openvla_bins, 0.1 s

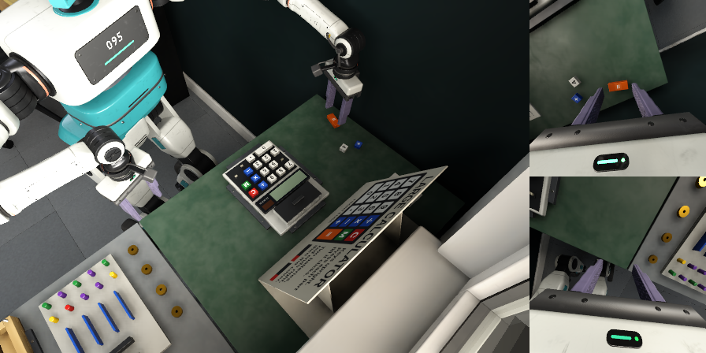R -311 72 927, 4 52 85, -52 74 -43, 70. L 226 -204 1121, 3 53 85, -41 -77 49, 67. Base. Camera 905, -3 -52 -85

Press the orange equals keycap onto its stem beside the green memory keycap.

128 128 128 128 128 128 139 128 131 133 128 128 128 133 128 128 128
